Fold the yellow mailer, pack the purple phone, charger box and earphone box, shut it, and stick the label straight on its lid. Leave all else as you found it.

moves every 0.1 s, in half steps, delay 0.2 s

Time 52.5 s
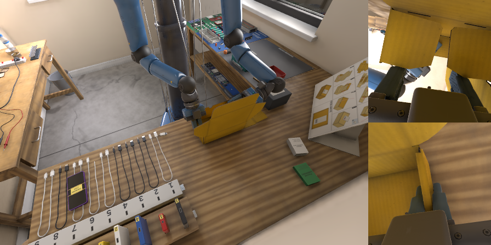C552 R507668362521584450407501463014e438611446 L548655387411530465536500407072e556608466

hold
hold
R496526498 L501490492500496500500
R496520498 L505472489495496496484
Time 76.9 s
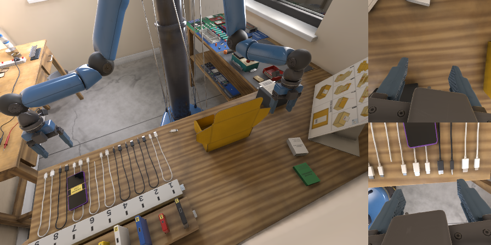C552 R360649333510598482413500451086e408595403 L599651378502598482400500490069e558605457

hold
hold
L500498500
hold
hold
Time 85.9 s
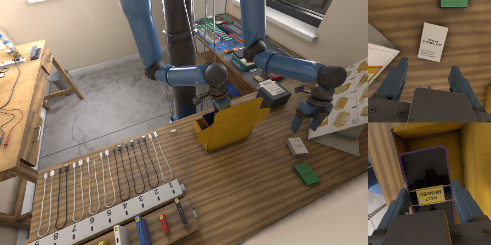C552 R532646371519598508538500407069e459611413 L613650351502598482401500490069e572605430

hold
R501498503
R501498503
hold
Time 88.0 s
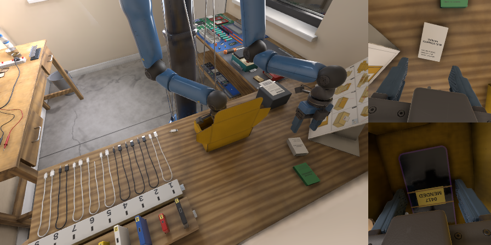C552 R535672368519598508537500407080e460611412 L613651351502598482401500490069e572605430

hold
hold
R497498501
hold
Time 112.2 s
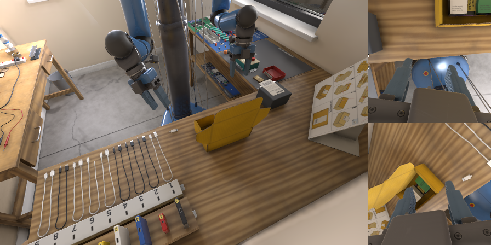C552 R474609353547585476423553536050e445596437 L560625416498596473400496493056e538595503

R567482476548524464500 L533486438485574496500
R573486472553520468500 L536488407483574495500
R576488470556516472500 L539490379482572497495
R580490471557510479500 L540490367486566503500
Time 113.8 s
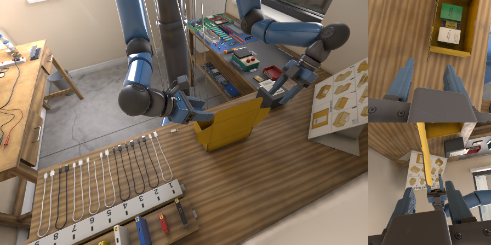C552 R512602340579553530463501593050e452582399 L580619366454586480463502593050e568581446

hold
hold
hold
R499498502
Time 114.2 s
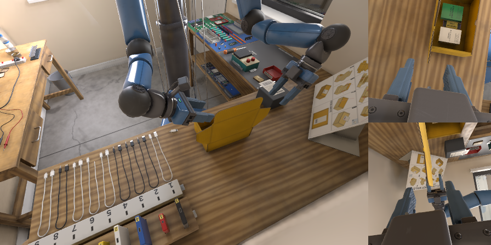C552 R512603339579553530463501593050e452582399 L580619366454587480463502593050e568581446

hold
hold
hold
R515508506504500502492 L494510499502498501492
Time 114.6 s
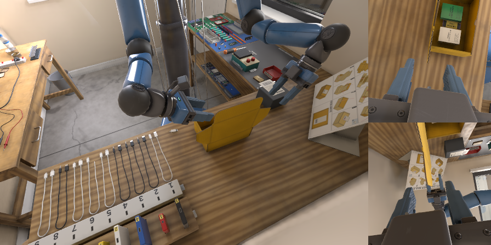C552 R512602339579553530463501593050e452583400 L580619366454587480463502593050e568581446

R531520509507500503500 L488524497
R545528513509500504500 L483534493502498501500
R551530513509500504500 L482538492502498501492
R546526513510500502492 L483536493
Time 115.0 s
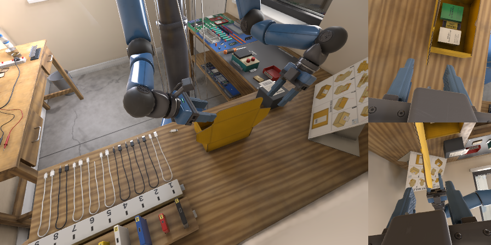C552 R516605341578553532463497593050e455582399 L578623365454587481462500593042e567582446

R535520511508502501492 L487528494502498501492
R519512506506502502492 L491514496
R506504502502500501492 L496502498500500500492
R500498500500500500492
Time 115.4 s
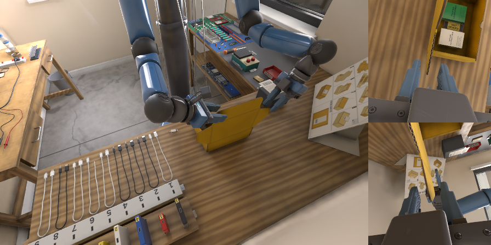C552 R526611343577552536464490593031e458581399 L575630364453586482461498592029e566582446

R497498501500500500492 L499498502500500500492
R500500500500500500492
R500500500500500500492 L500500500500500500495
R500498500500500500494
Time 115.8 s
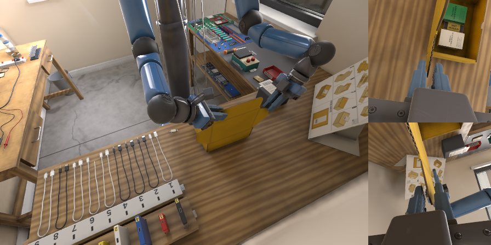C552 R526611343577552536464490593015e458581399 L574630364453587482461499592013e566582446

R499498502500500500496 L500498500500500500497
hold
R500500500498500499497
hold
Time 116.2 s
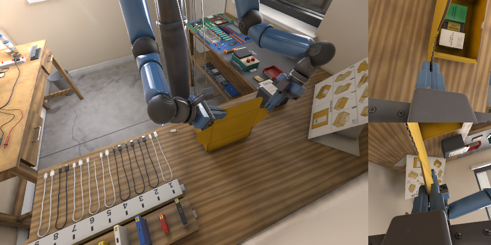C552 R526611343577552536464489593006e458581399 L575630364453587482461498592002e566582446

R499500502496500498500 L500498500500500500497
R496500509475500492500
R492500518453500482500
R492502525442500477500
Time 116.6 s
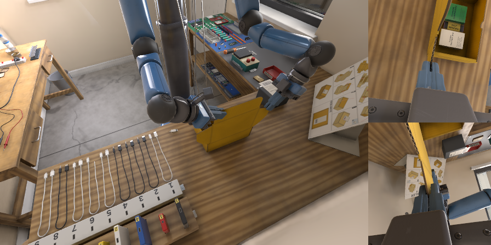C552 R526611343578553534463494593006e457583402 L575630364453587482461498592002e566582445

R492506525440500477500
R492510523440500477500
R493514521440498477500
R495516517440498477500
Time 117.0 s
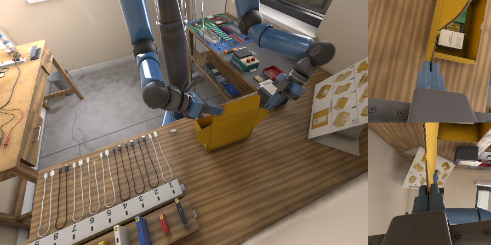C552 R524612348586549511467539586006e451592420 L574630364453587482462499592002e566582446

R496520515443500476500
R494522513442500477500
R494524513442498477500
R496526509442500477500
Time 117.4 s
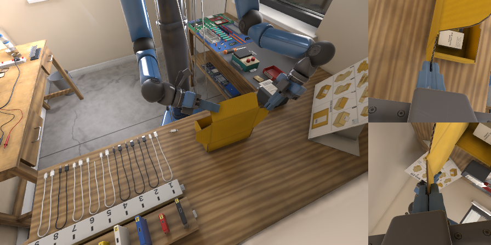C552 R522614352594533492478578559006e447595435 L575630364453587482461499592002e566582446

R499528506442500477500
R500528504442500477500
R499528502442500477500
R501526498442500477500
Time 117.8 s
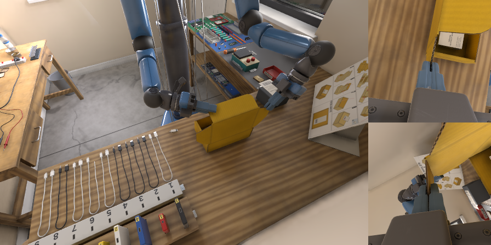C552 R522619354598510483493598518005e446596440 L575630364453587482461499592002e566582446

R502522494446502479540
R502512496466502488540
R503500499488500497540
R503490499497498501540
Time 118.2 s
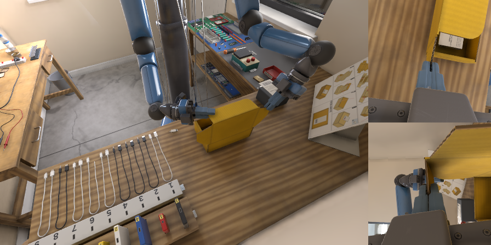C552 R522624354598487483509597478005e448595433 L575630364453587482461498592002e566582446

R500488500502500501540
R498488499502500501529
R488488497500500500505
R451488492 L499500502500500500500
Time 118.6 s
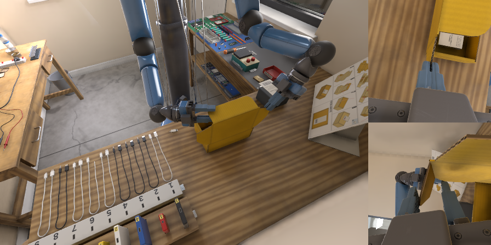C552 R522622354598486483509597476045e447595433 L575630364453587482461499592002e566582446

R415490490497498501492
R425492487483488510500
R452492484466476523500
R473494482457466529500
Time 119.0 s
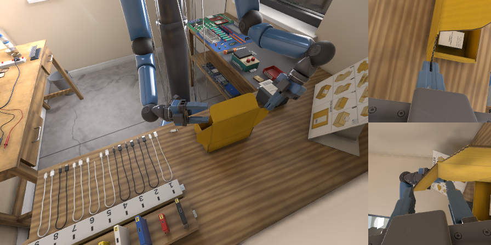C552 R510620352598487485508596474050e445595432 L575630364453587482461499592002e566582446

R485498480451462533492
R490498478448462534500
R492498479448462534500 L500498500
R493498480448462534500
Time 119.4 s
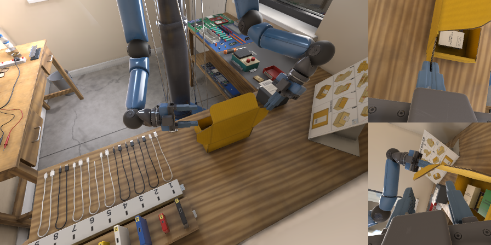C552 R504619348599510511499582443052e445591416 L575630364453587482461499592002e566582446

R493498480448462534500
R494498478448462534500
R496500474448464534500
R498500473448464534500
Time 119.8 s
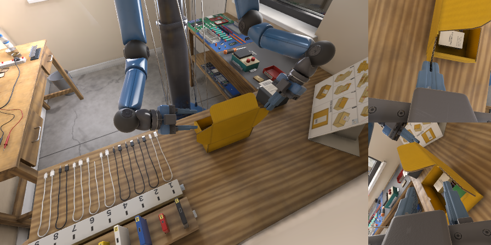C552 R502619343586543528502553415044e447586405 L575630364453587482461499592002e566582446

R499500476451462533500
R498500480451462533500
R499502487452466531492
R508516497465476522500
